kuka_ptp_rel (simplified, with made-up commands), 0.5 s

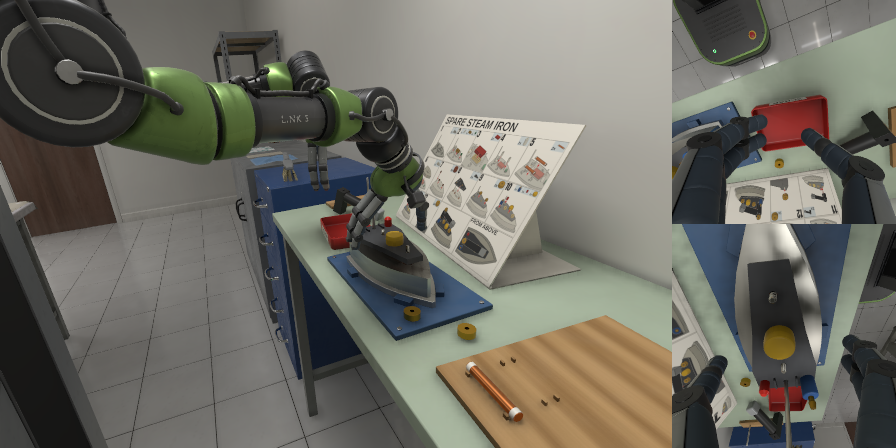R joints -21 4 82 -2 -43 -151, 527 -10 96, 0 30 -95, -100 1 1, 126, tips 0 -72 145, 12 71 147, -12 71 146. L joints -9 -1 99 -38 -86 -107, 483 229 151, 0 0 -100, 42 91 0, 37, tips 0 28 145, 12 -26 147, -12 -26 147. Torso joints 820. Base. Camera 235 -558 344, 31 89 -35, 93 -35 -8

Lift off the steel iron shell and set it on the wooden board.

R: PTP_REL {A1 -0.09, A2 0.10, A3 -0.12, A4 -0.10, A5 0.02, A6 0.14}
R: GRIP(126.0)
L: PTP_REL {A1 1.51, A2 0.61, A3 -1.98, A4 0.19, A5 0.28, A6 1.60}
L: GRIP(37.0)
